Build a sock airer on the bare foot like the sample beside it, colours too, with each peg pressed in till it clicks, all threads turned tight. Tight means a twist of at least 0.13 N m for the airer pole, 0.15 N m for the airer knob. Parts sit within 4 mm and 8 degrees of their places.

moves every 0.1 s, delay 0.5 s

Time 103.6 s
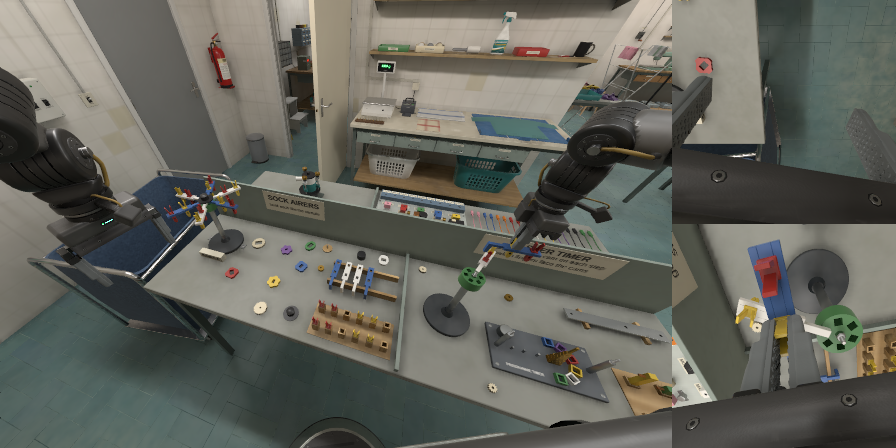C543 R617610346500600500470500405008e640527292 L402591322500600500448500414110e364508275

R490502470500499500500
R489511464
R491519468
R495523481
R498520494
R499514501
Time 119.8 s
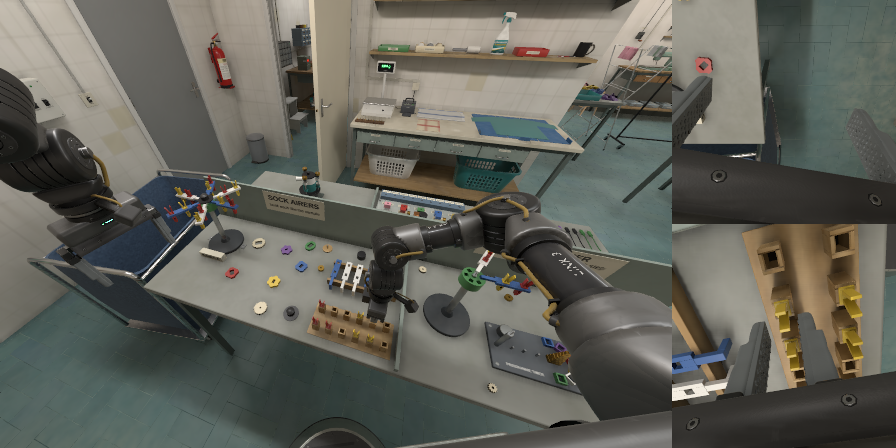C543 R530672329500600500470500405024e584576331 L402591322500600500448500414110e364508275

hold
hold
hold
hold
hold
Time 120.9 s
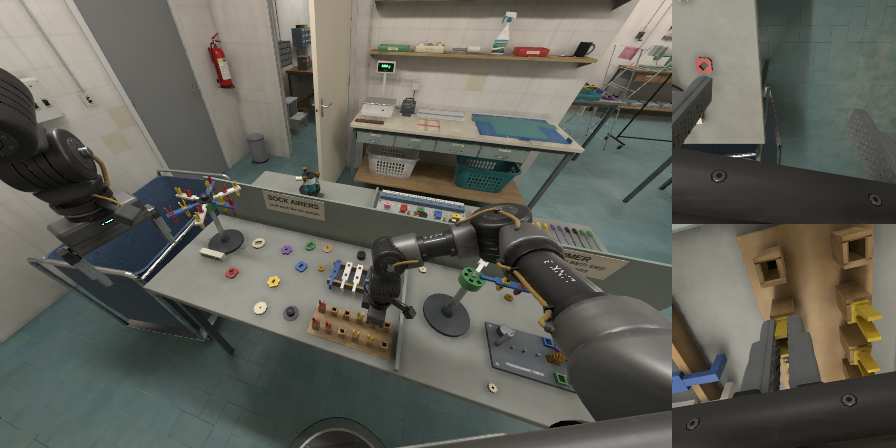C543 R530678329500600500470500405008e584580330 L402591322500600500448500414110e364508275

R500487532500461500500e495478505
R500495537500455500500e491482505
R499501538500454500500e489488504
R499502538501453500500e487489504
R500501538501453500500e484488504
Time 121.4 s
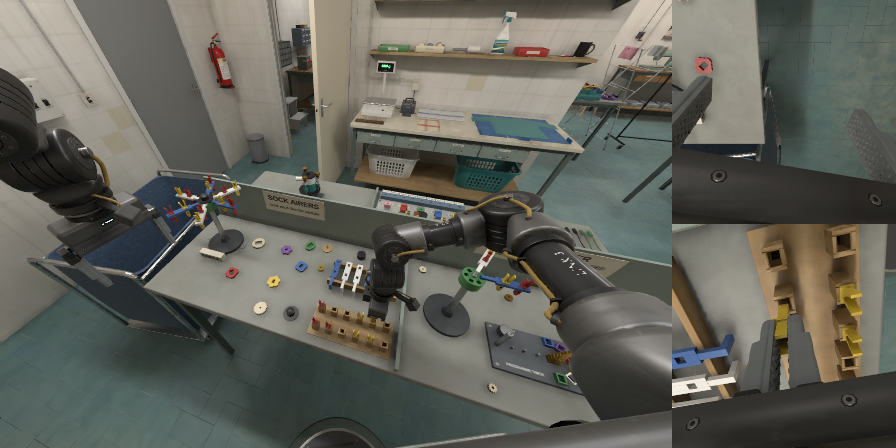C543 R530666331500600500479500402008e585571332 L402591322500600500448500414110e364508276

R500501537501453500500e482489504
R500501534500457500500
R500502528500464500500
R500504520501474500500
R500508512501484501500
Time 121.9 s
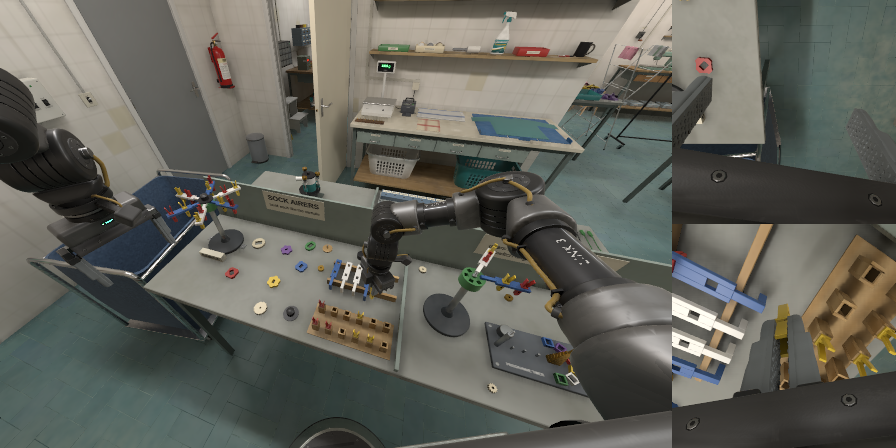C543 R530664350500600500556500417008e579563334 L402591322500600500448500414110e364508275

R500509505500493500500
R500506501
R500503500
hold
hold
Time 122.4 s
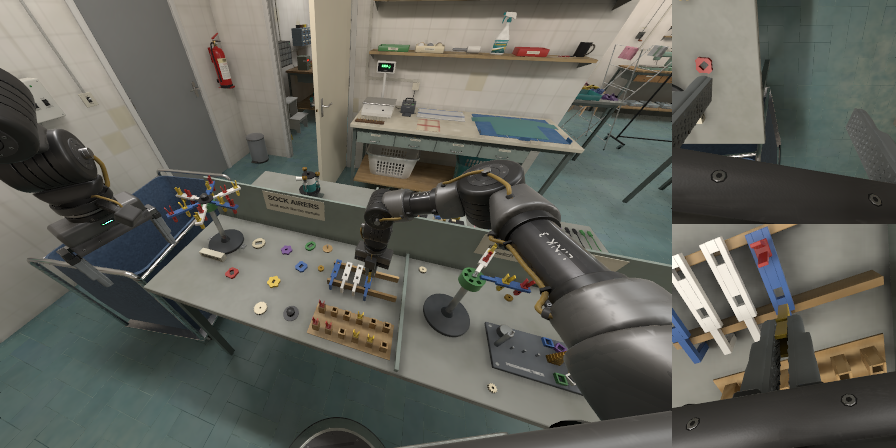C543 R530666364500600500593500463008e572561336 L402591322500600500448500414110e364508275

hold
R501501499
R500502499
R500504500500499500500
R500505500
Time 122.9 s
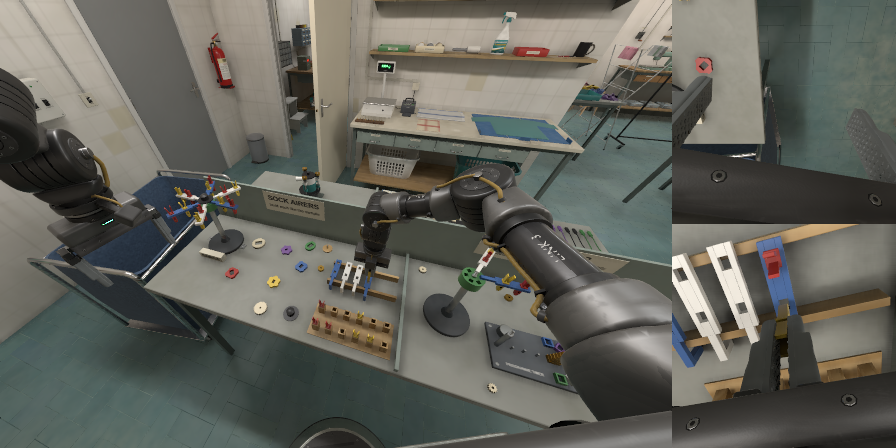C543 R530668365500600500595500469008e570563336 L402591322500600500448500414110e364508275

R500506500
R500506500
R500506500
R500506500
R500506500
R500506500
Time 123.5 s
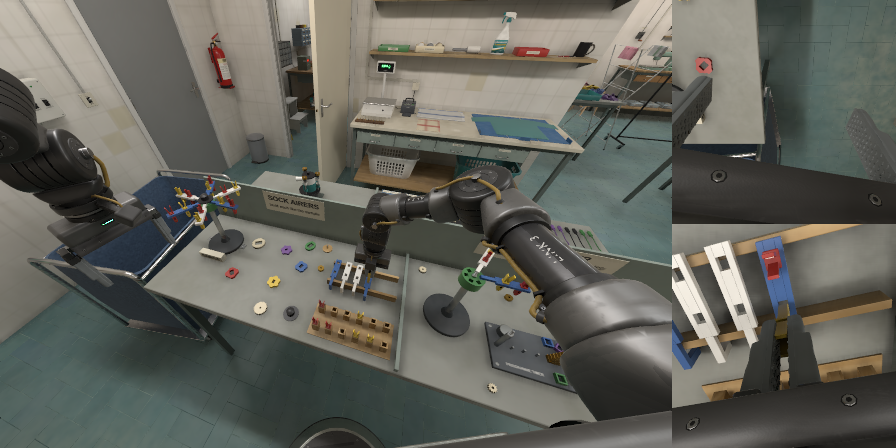C543 R530670365500600500595499470008e570565335 L402591322500600500448500414110e364508275

R500505500
R500505500
R500506500
R500507500
R500507500
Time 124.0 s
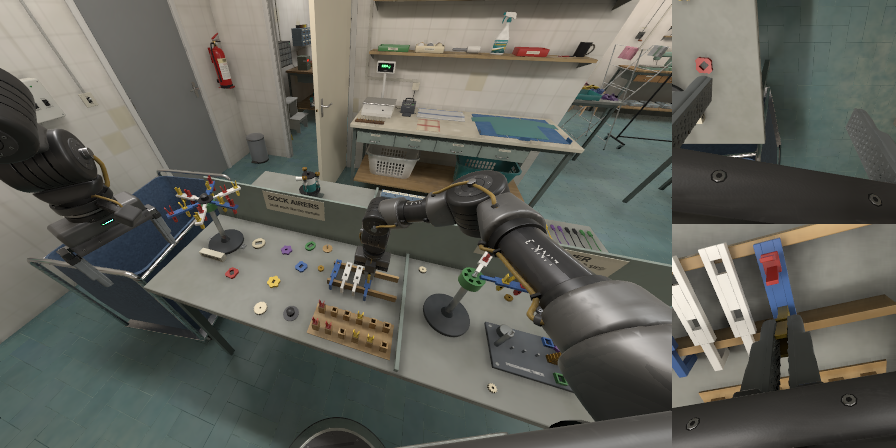C543 R530673365500600500595499470008e569567335 L402591322500600500448500414110e364508275

R500507500
R500508500
R500508500
R500508500
R500508500
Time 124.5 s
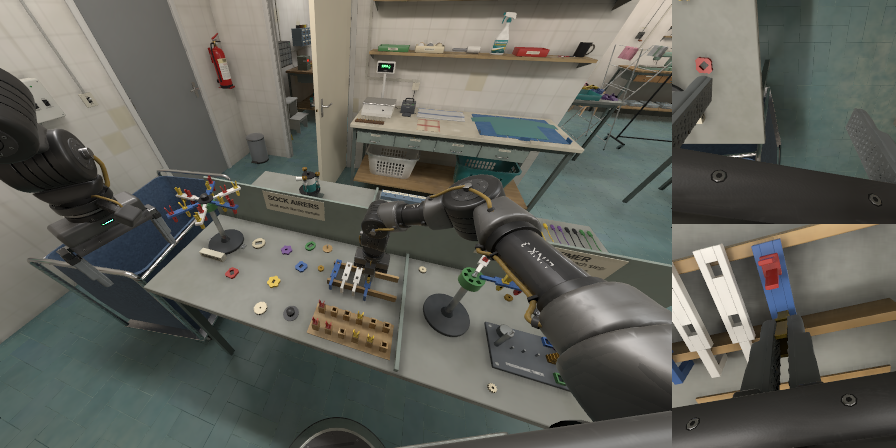C543 R530676365501600500595499470008e568569335 L402591322500600500448500414110e364508276

R500508500
hold
hold
hold
R500503499
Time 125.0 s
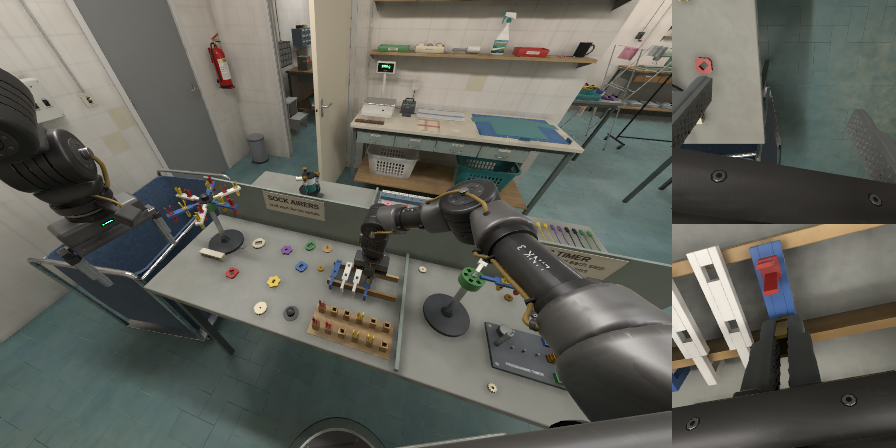C543 R530679365501600500595499470008e567571335 L402591322500600500448500414110e364508276

R500496500
R500485500
R500470500
R501458498500499501500e513467504
R505451489500491500500
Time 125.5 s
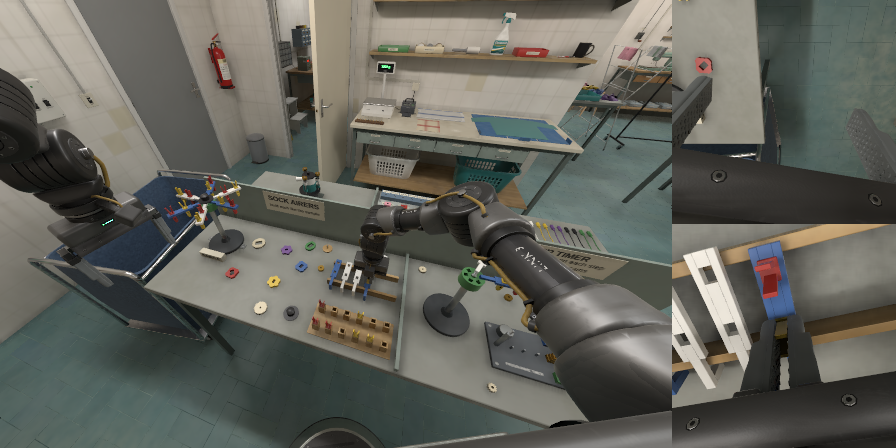C543 R530680366501600500595499470008e567572335 L402591322500600500448500414110e364508276

R511448479500480500500
R518454465500467500500
R524462455499457500500
R527468449499451500500e534463489
R527469449499451500500e532467487
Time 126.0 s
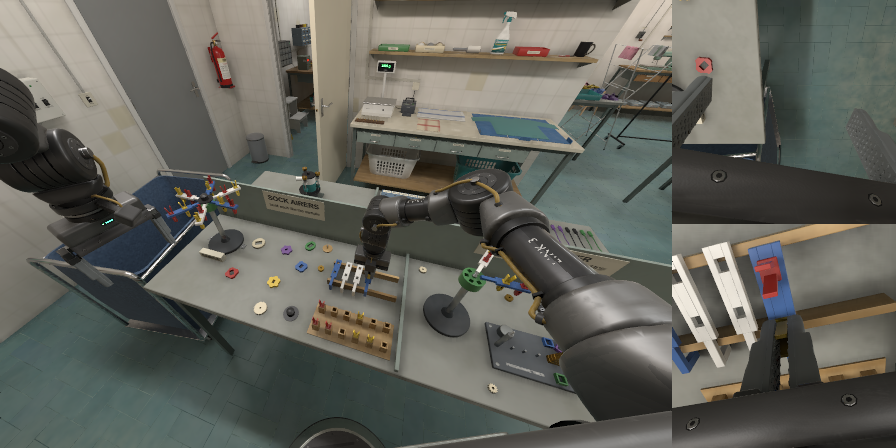C543 R530669365500600500595500470008e571563335 L402591322500600500448500414110e364508275

R526470450499451499500e535478486
R528469452499450499500e537482483
R535469461499449500500e541480478
R544469469499450500500e546477471
R550469478499451500500e552479463
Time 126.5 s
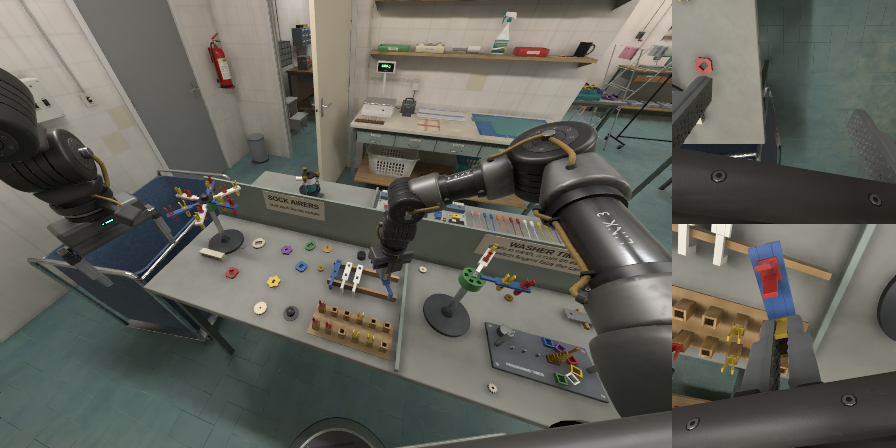C543 R539647347500600501595500530008e588542332 L402591322500600500448500414110e364508275

R554469482499450500500e556483455
R555469484500450499500e557488450
R553470484500452499500e553492447
R547474486499458499500e543497451
R538478489499466499500e532498458
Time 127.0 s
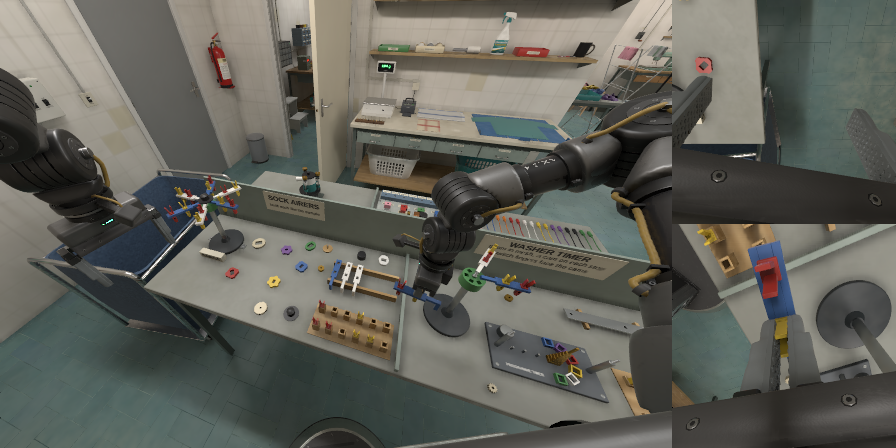C543 R556631325500600501538500593008e609530322 L402591322500600500448500414110e365508275

R527484493499475499500e522500470
R518490496500483499500e513501480
R511494498500490499500
R505497499500495500500
hold
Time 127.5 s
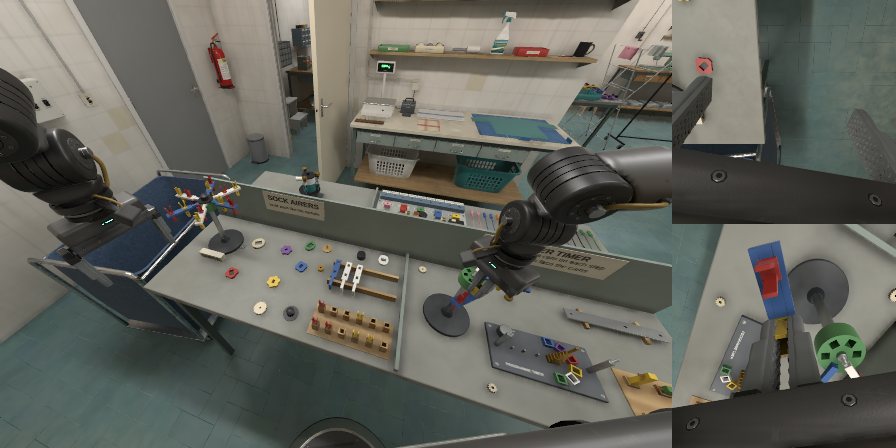C543 R584614316499600500450499587008e638524292 L402591322500600500448500414110e364508276

hold
hold
R489500512
R479503523500499500500
R475512527
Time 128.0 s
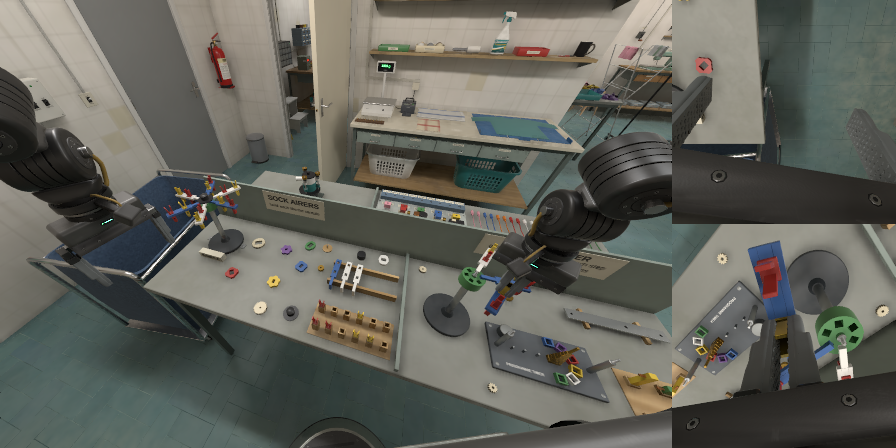C543 R591610314500600500432500573008e643525285 L402591322500600500448500414110e364508275

R477520524500499500500
R487522514
R496520505
R501513499
R502506498
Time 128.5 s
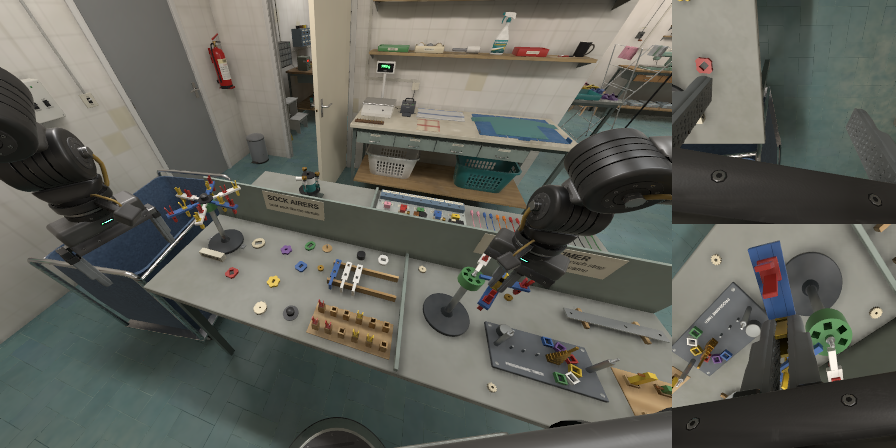C543 R587610319500600500432500573008e638523292 L402590322500600500448500414110e364508276

R501502499
hold
hold
hold
hold
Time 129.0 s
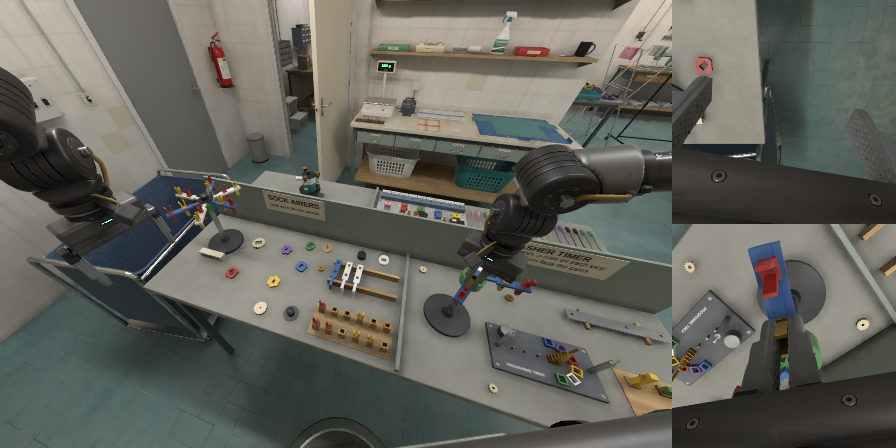C543 R581620325500600500431500572008e632526301 L402590322500600500448500414110e364508275

hold
hold
R500499499
hold
hold
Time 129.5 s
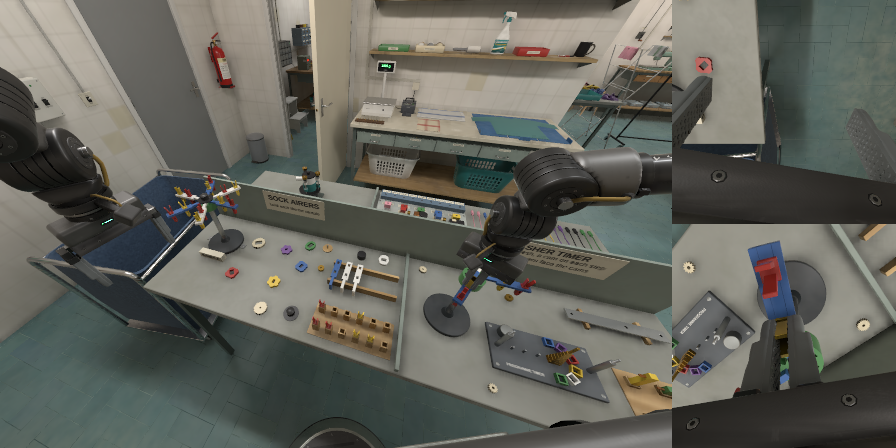C543 R582620325500600500431500572008e632527301 L402591322500600500448500414110e365508275

hold
hold
R500500500
hold
R499502500
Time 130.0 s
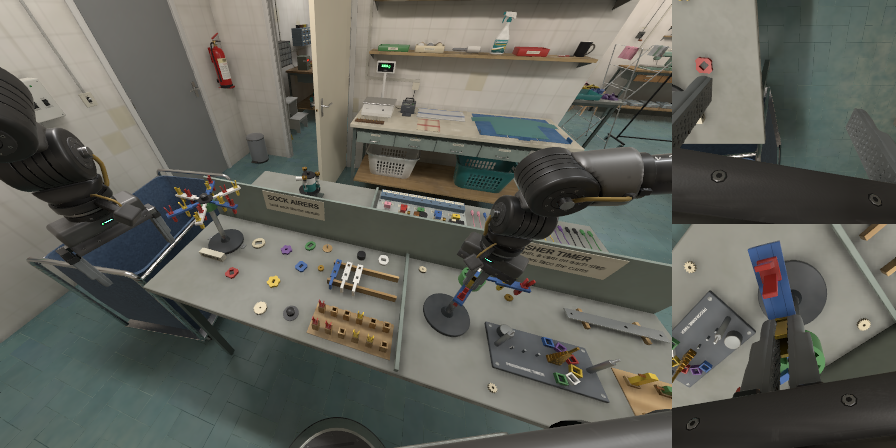C543 R582620325500600500431500572008e632527301 L402591322500600500448500414110e364508275

R499504500
R500505500
R501506500e498500502
R500506500e499500502
R500505500e499503502
R500506499e500506502
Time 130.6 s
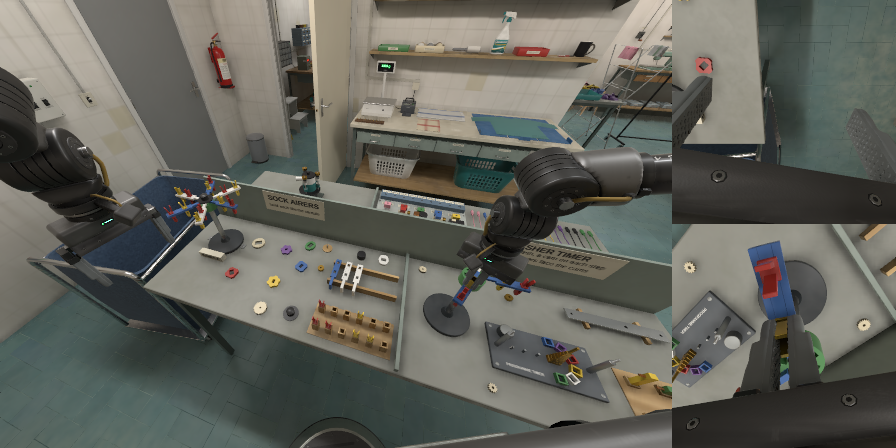C543 R582621325500600500431500572008e632527301 L402591322500600500448500414110e364508275

R500506500e500506502
R500506500e500507502
R500505500e500508502
R500505500e501507501
R500506499e501506501
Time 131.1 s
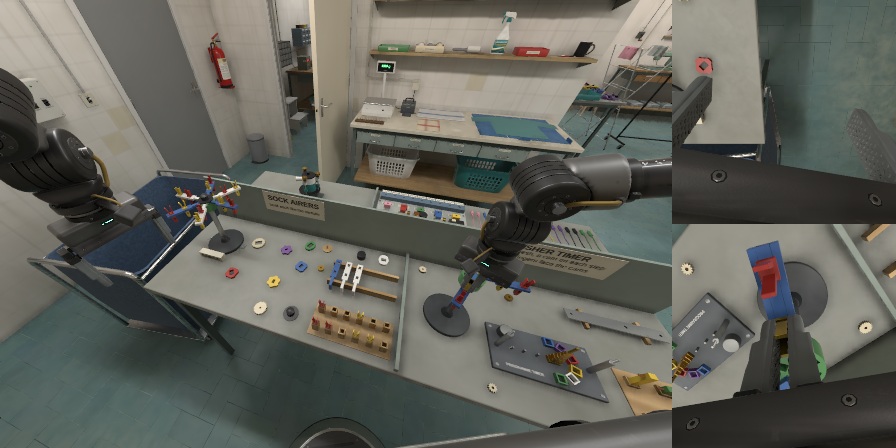C543 R581624325500600500431500572008e631528302 L402591322500600500448500414110e364508275

R500505500e501506501
R500503500
hold
hold
hold
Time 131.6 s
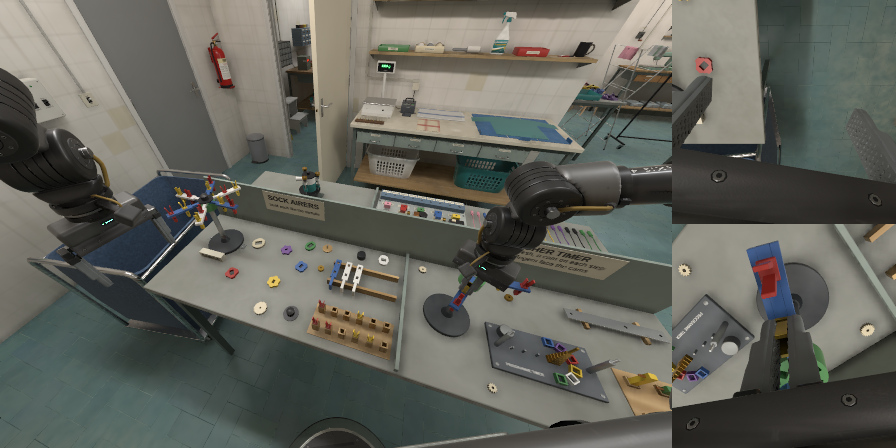C543 R582627325500600500431500572008e632532303 L402591322500600500448500414110e364508275

R500500500500500500516
hold
hold
hold
hold
R500488500
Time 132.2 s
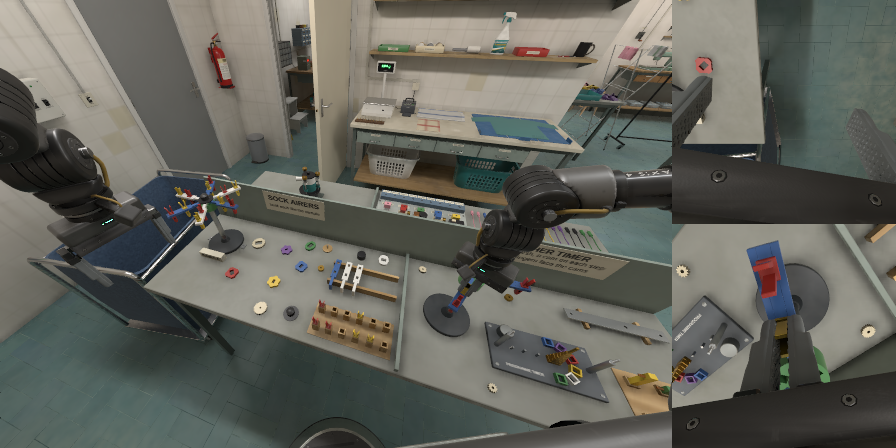C543 R582628325500600500431500572008e632533304 L402591322500600500448500414110e364508275

R500469500
R491464511500505500500
R477472528500512500500
R464493533499519500500
R455514527499524500500e455500538
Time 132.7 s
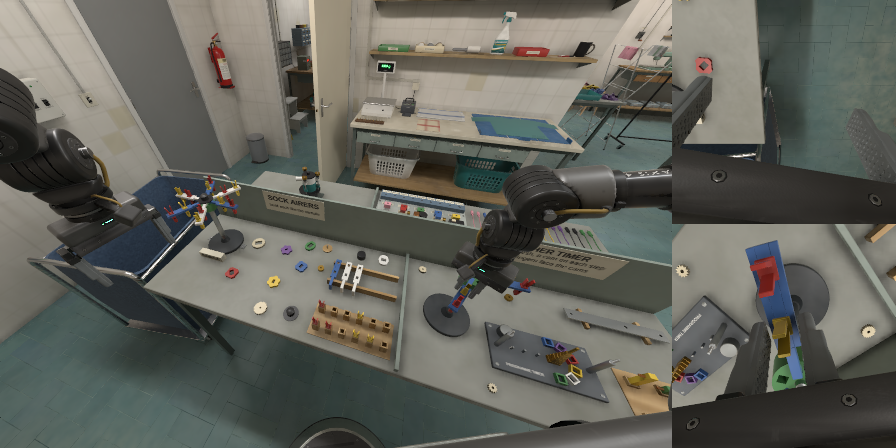C543 R581627325500600500431500572024e632532303 L402591322500600500448500414110e364508275

R454532509500525500500
R458541490501523500500
R461545477501522500500
R463547473500522501500
R462546475500521501500
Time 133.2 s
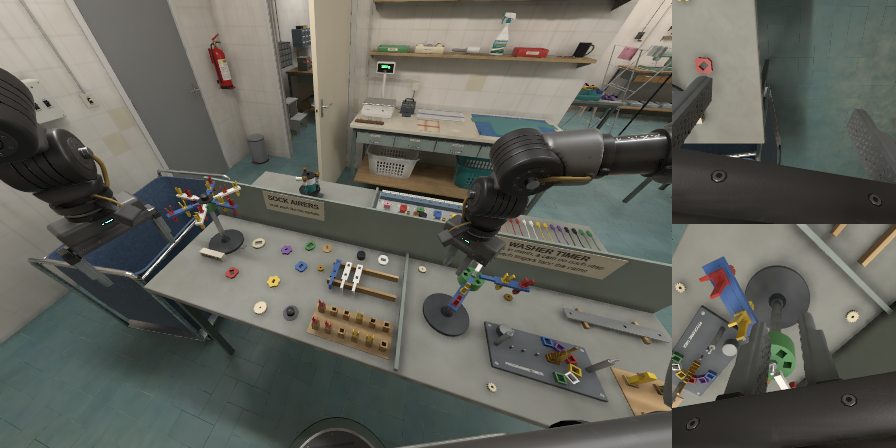C543 R571617335500600500447500585024e624525309 L402591322500600500448500414110e364508276

R461546477500521500500e455537523
R460546478500521500500e453539519
R461546476500522500500e454542515
R465542477501520501500e459541509
R470535480501517501500
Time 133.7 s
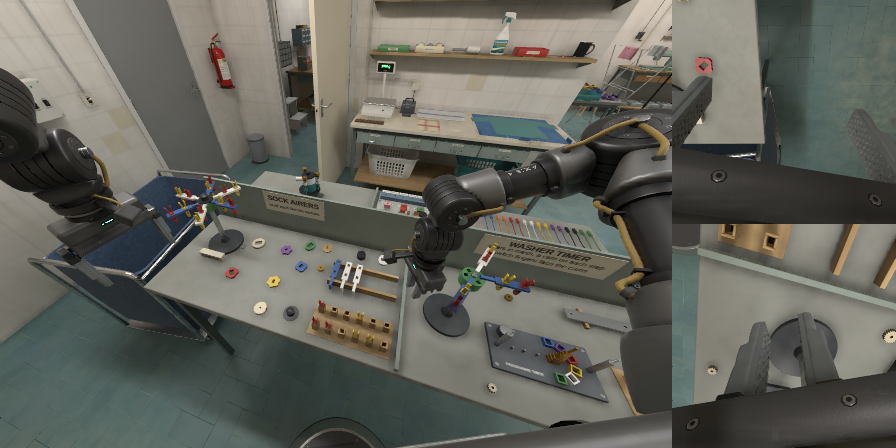C543 R550639329500600500485500599024e604537326 L402591322500600500448500414110e364508276

R478529486500513500500
R488521493500507500500
R496512498
hold
hold
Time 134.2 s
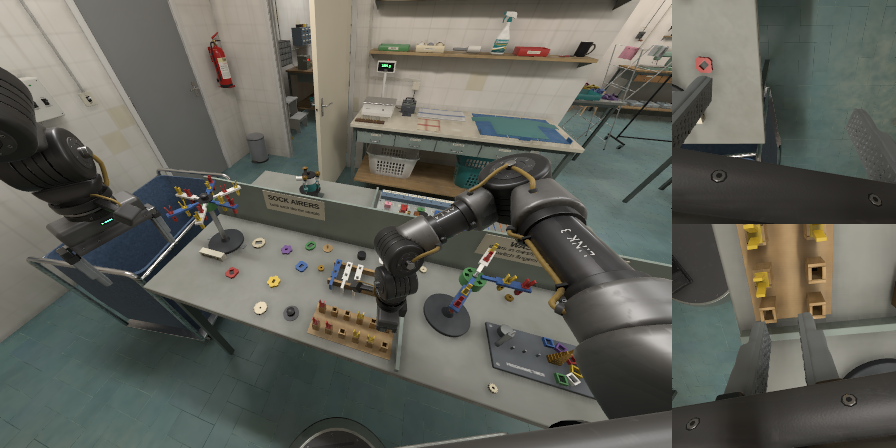C543 R531662317500600500521500598024e581558334 L402591322500600500448500414110e365508275

hold
hold
R500500500
hold
R499500501500501500500
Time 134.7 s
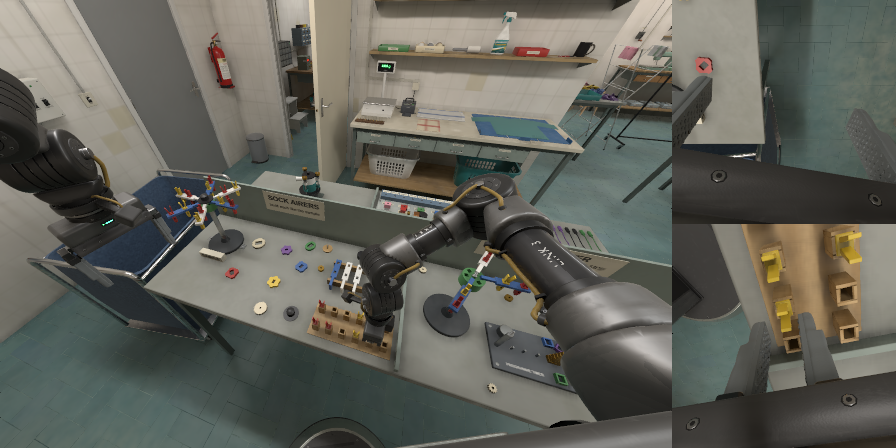C543 R526670314500600500530500595024e573568335 L402591322500600500448500414110e364508275

hold
hold
R500502500
R500510500
R501518500
R501519499
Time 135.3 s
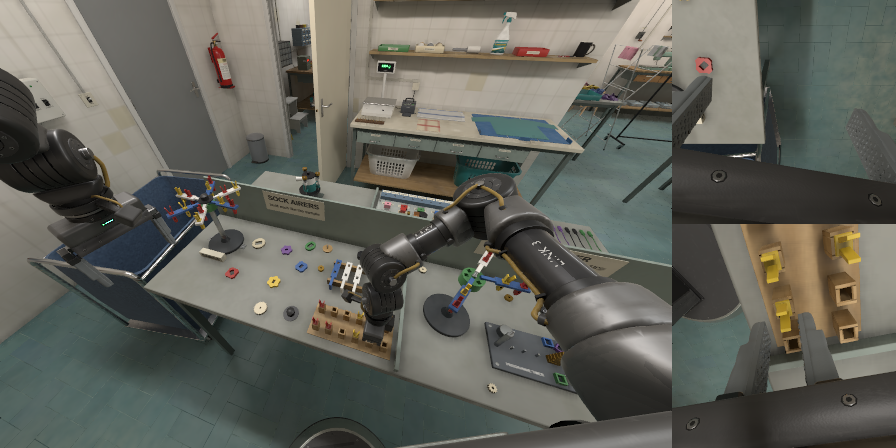C543 R525670314500600500531500595024e573568335 L402591322500600500448500414110e364508275

R501515500
R500510500
R499506500500500500476
R499503499
hold
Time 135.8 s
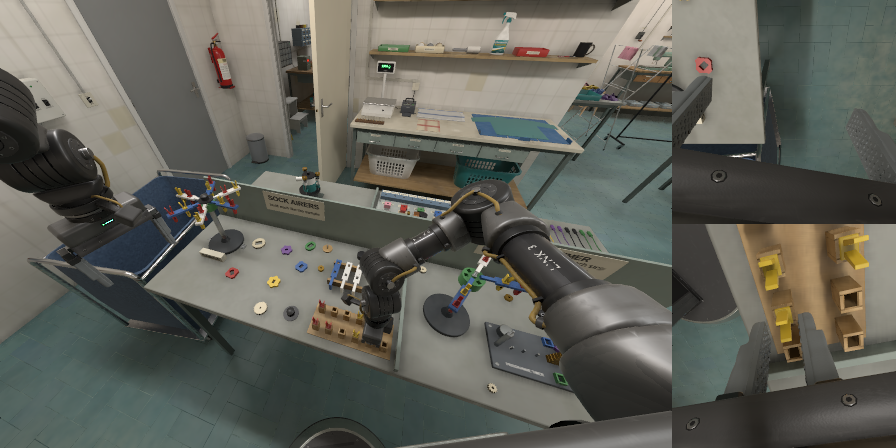C543 R526675314500600500531500595024e573571334 L402591322500600500448500414110e364508275

hold
hold
hold
R501499500
R501493500
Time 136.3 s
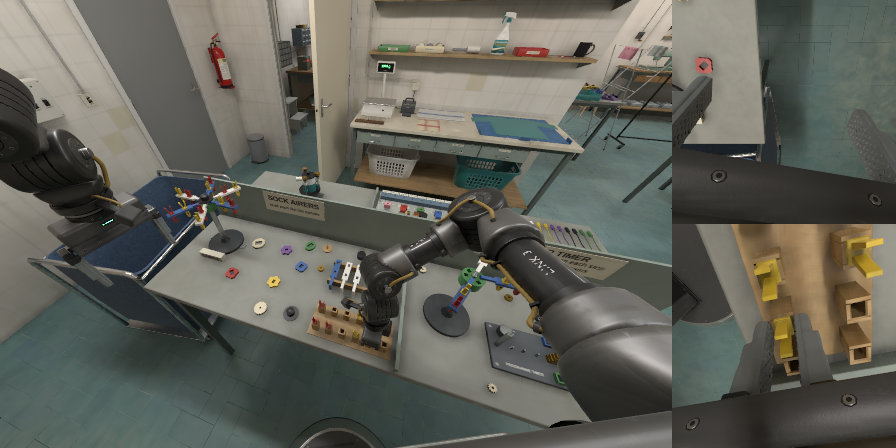C543 R525679314500600500531500595012e573575334 L402591322500600500448500414110e364508275

R500484500
R500473500
R500467503500502500500
R499466518500512500500
R499470535500524500500e508471502
R498481551500534500500e509479501
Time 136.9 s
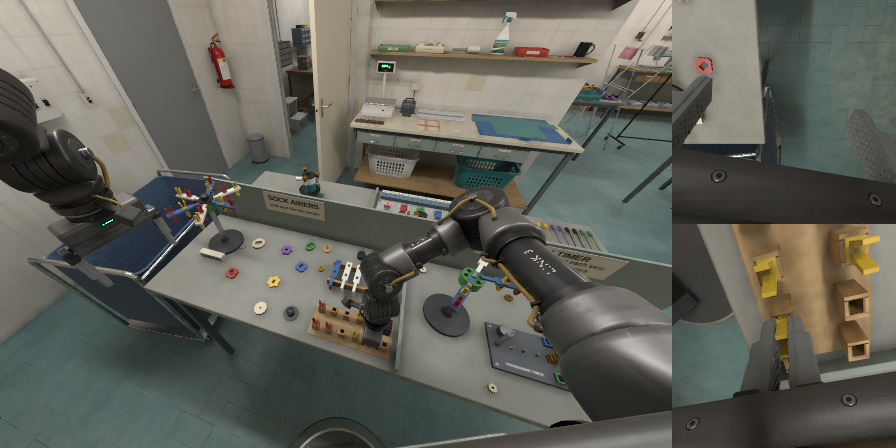C543 R526677314500600500531500595008e573574334 L402591322500600500448500414110e364508275

R498493559500539500500e505492500
R498500562500542500500
R498500562501542500500
R498500562501542500500
R498500563501543500500
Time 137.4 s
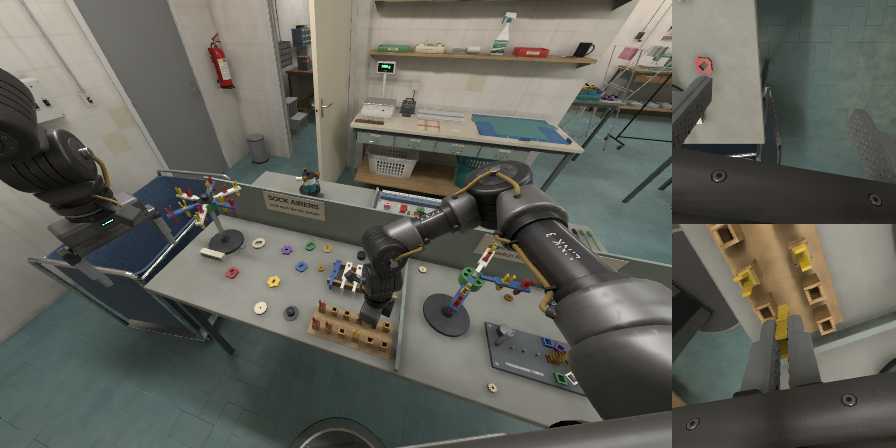C543 R525661324500600500552500585008e576561336 L402591322500600500448500414110e364508276

R497500561501542500500
R498502558501540499500
R498509546501532499500
R498516533501522500500
R499519516501511500500
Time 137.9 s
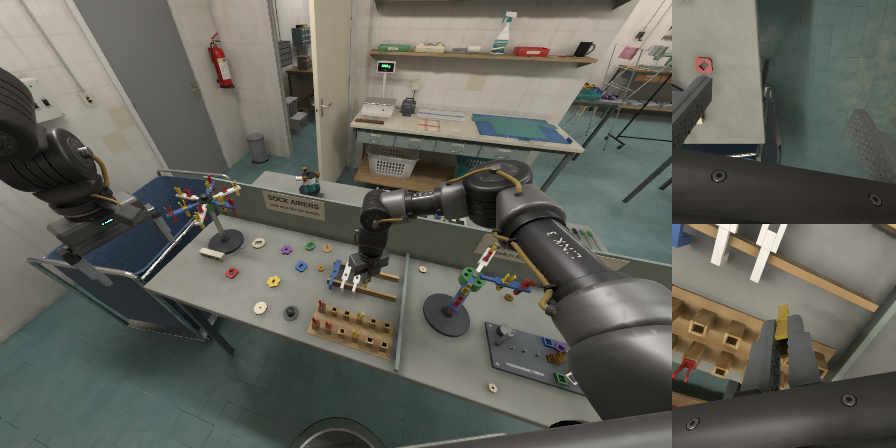C543 R524660356500600499596500526008e574561335 L402591322500600500448500414110e364508275

R500517506
R501511500
R501506499
hold
hold
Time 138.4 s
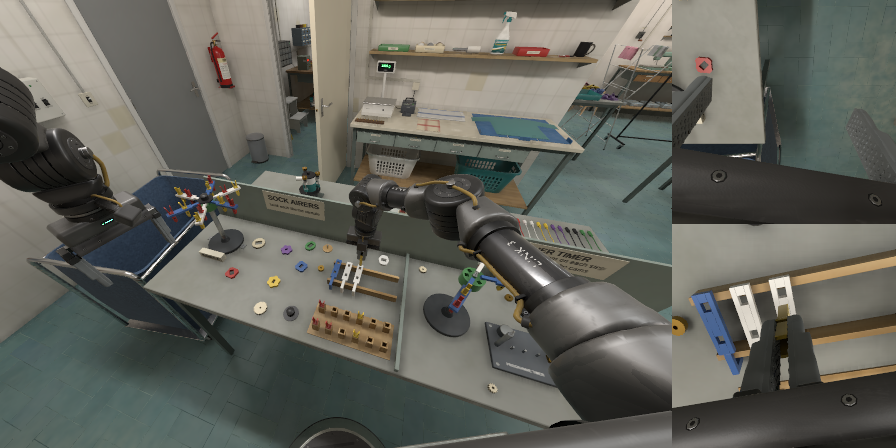C543 R524665380499600500595500469008e555570334 L402591322500600500448500414110e365508275

hold
hold
hold
hold
hold
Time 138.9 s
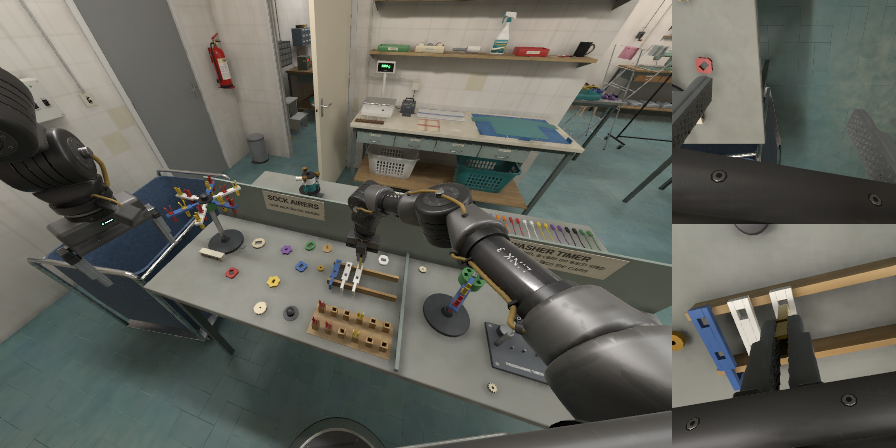C543 R524668381500600500595500469008e554572334 L402591322500600500448500414110e364508275

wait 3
R500502500
R500504500
R500505500
R501505500
R500505499
R500505497
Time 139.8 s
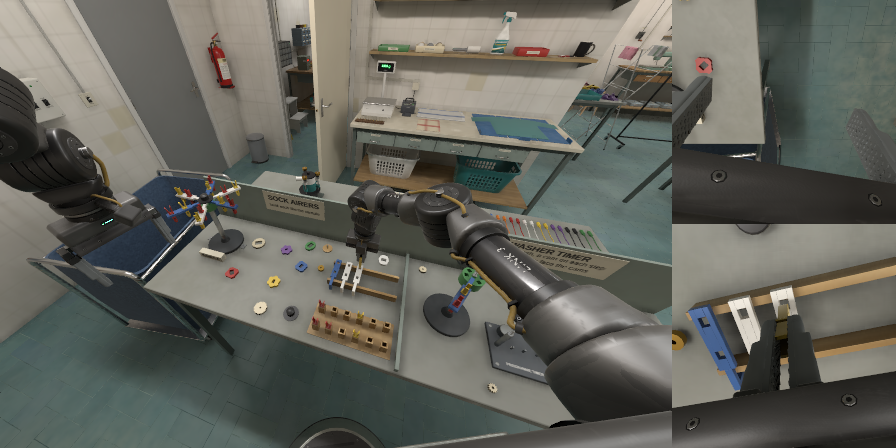C543 R524668381500600500595500469008e554572334 L402591322500600500448500414110e364508275

R499504496
R499504496
R499505497
R500506499
R500506500
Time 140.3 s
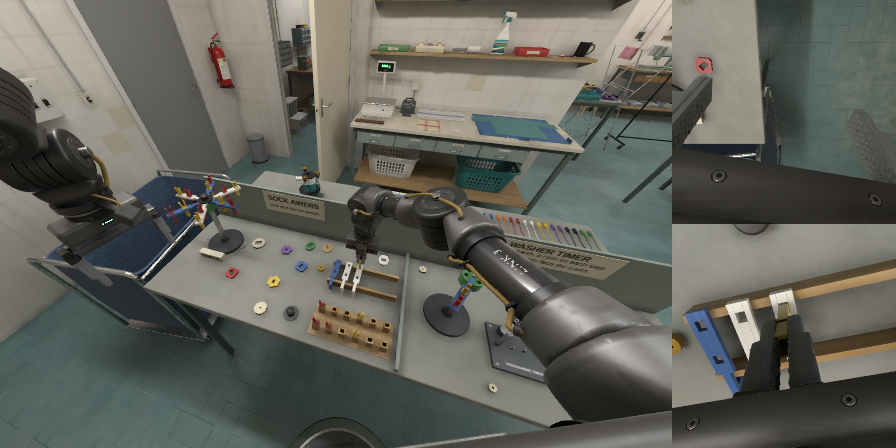C543 R524671381500600500595500469008e553574333 L402591322500600500448500414110e364508275

R500506500
R500506500
R500507500
R501507500
R500507500
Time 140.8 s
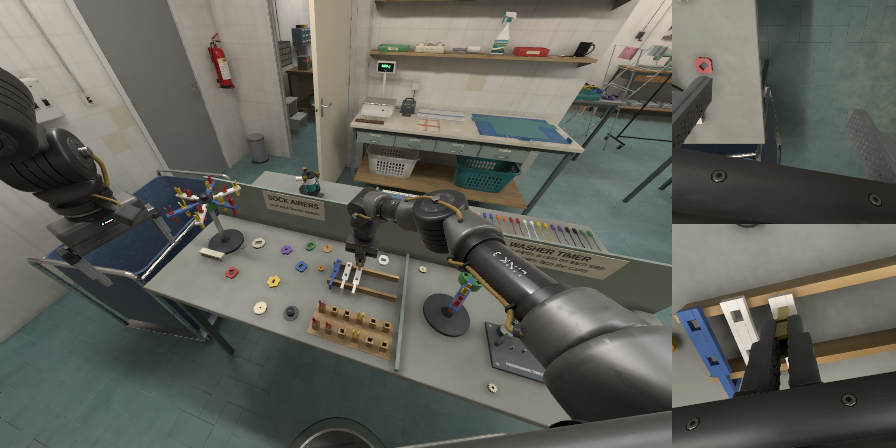C543 R523674379500600500595500469008e553576333 L402591322500600500448500414110e364508275

R500509500
R500510500
R500510500
R500509500
R500508500
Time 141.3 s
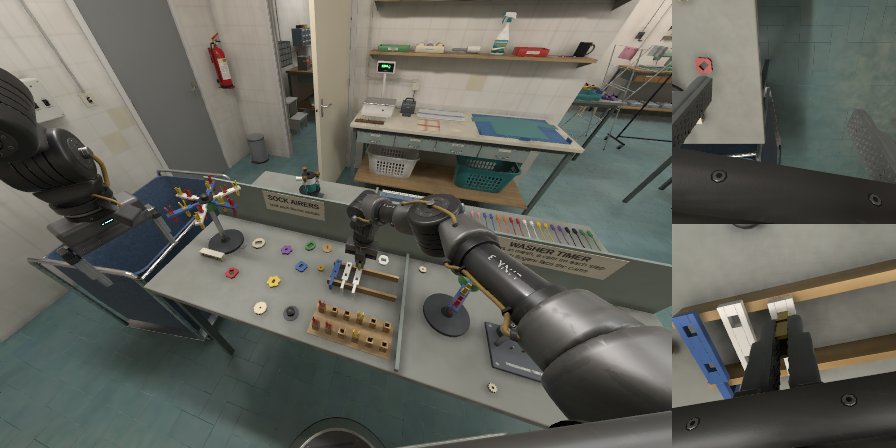C543 R523676380500600500595500469008e551578333 L402591322500600500448500414110e364508276

R500506500
hold
hold
R500502500
R501501500500500500516
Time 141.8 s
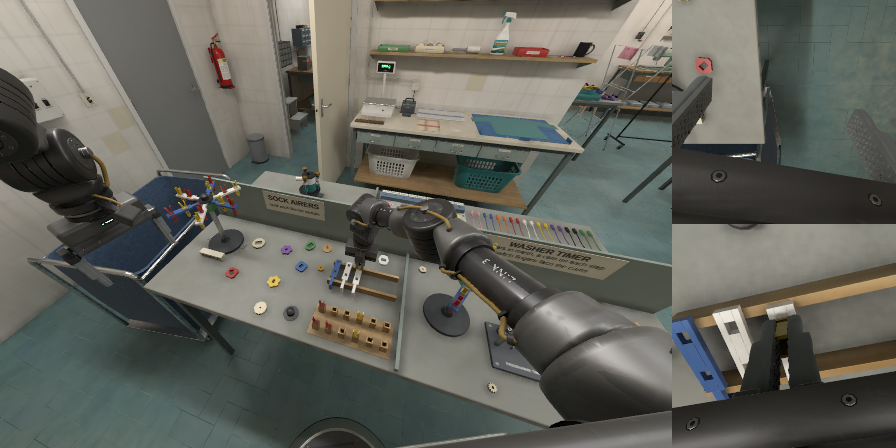C543 R523679380500600500595500469008e549580331 L402591322500600500448500414110e364508276

R501500500
hold
hold
R500496499
R500480499
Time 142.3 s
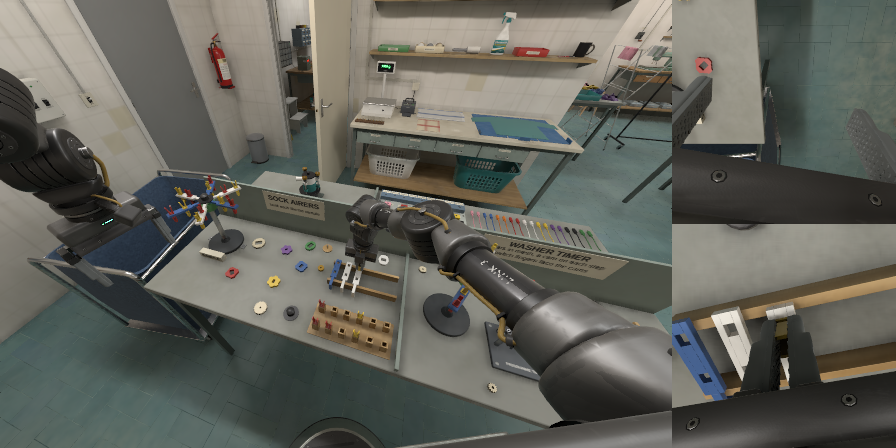C543 R523679379500600500595500469008e548581331 L402591322500600500448500414110e364508276

R498464497500497500500
R490465481500484500500
R480478461500468500500e522473507
R474490448500458500500
R471497444499455500500
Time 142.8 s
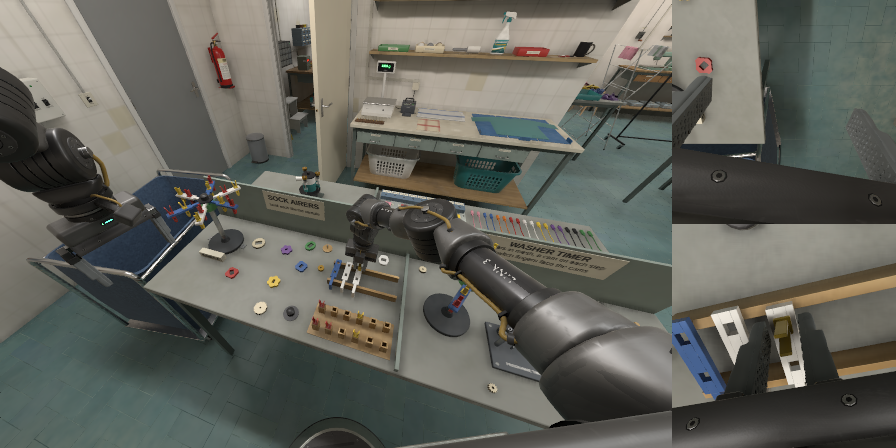C543 R523678379500600500595500469024e550580332 L402591322500600500448500414110e364508275

R470501443499454500500
R469502443499453500500
R470503442499453500500
R472502444500455500500
R474501449500460500500
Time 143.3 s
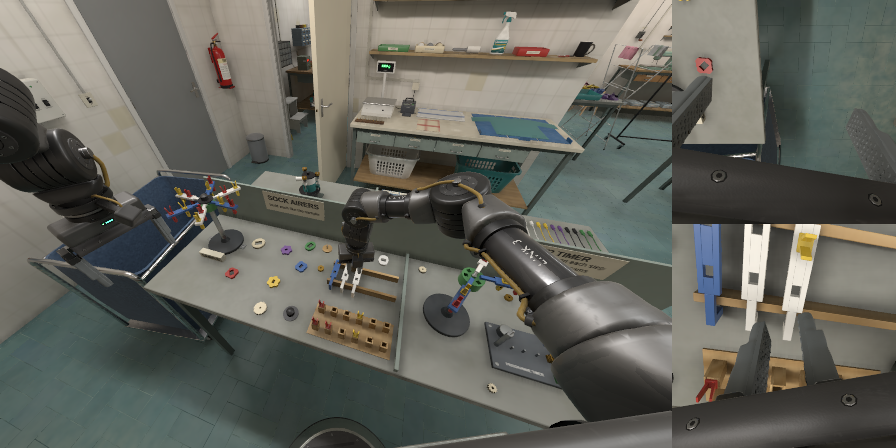C543 R513666360500600501597500523024e560566336 L402591322500600500448500414110e364508276

R479501459500467500500
R486505473499478500500e479500496
R493508487499489500500
R498506496
hold
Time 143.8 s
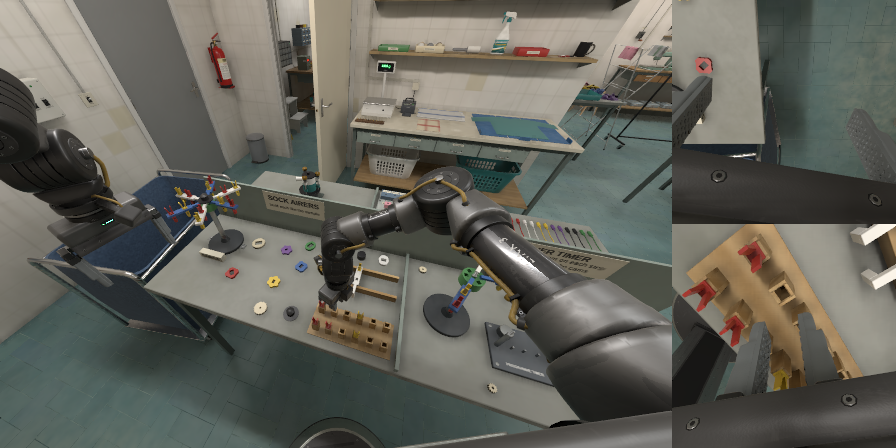C543 R498667332500600501551499586024e549564335 L402591322500600500448500414110e364508275

R501500500500500500500
hold
hold
R499509500
R499519500
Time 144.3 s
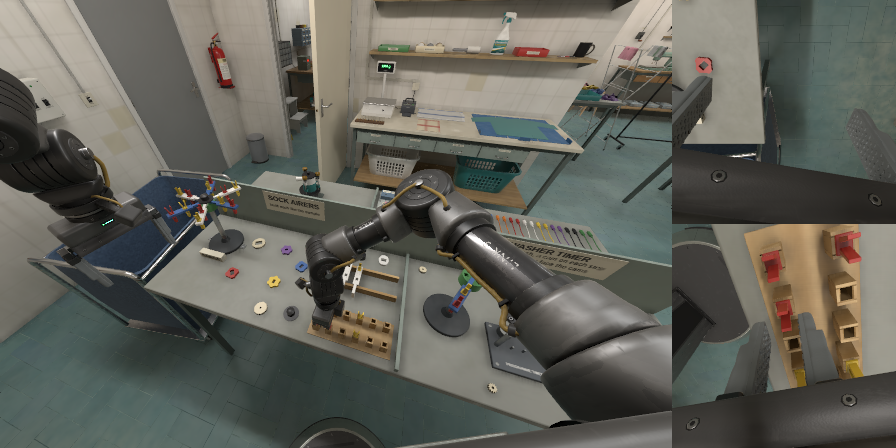C543 R494670324500600500531500595024e543565333 L402591322500600500448500414110e364508275

R500520500
R501514500
R501510499
R500507499500500501476
R500503500
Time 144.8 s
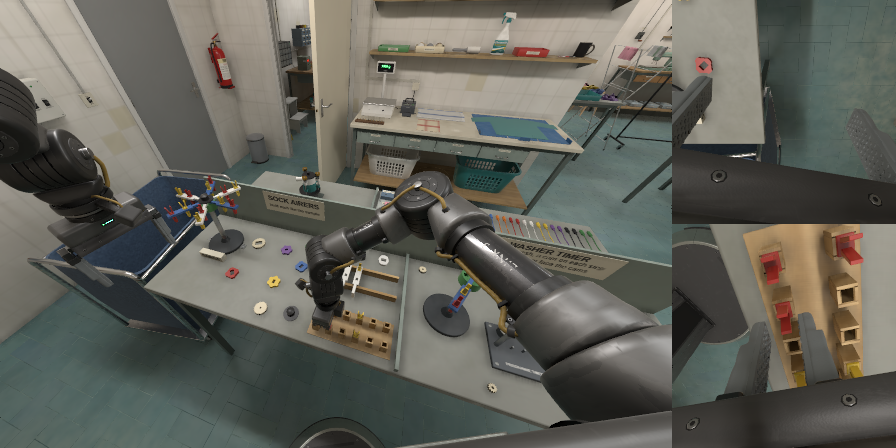C543 R494673324500600500531500595024e543568333 L402591322500600500448500414110e364508276

R500501501500500500500
hold
R500499500
R500493500
R500484500
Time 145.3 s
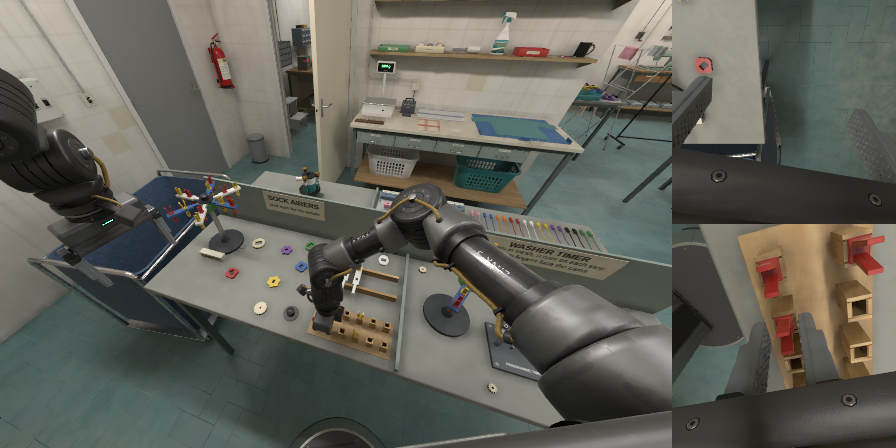C543 R494678324500600500531500595017e542571332 L402591322500600500448500414110e364508275

R500474500
R502468502500503500500
R510472516500517500500
R519481532500533500500
R525491543500543500500
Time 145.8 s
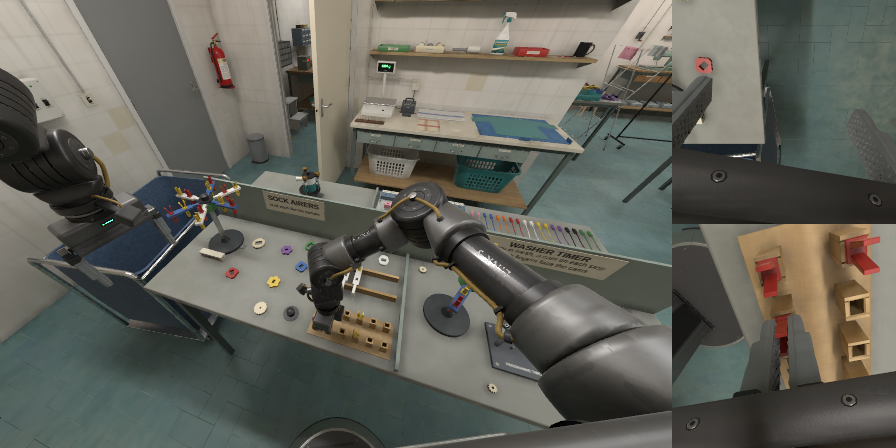C543 R494676324500600500531500595008e542571332 L402591322500600500448500414110e364508275

R527499547500546500500
R527503547500547500500e522506502
R526502545500546500500
R526501545500546500500
R525502543501544500500
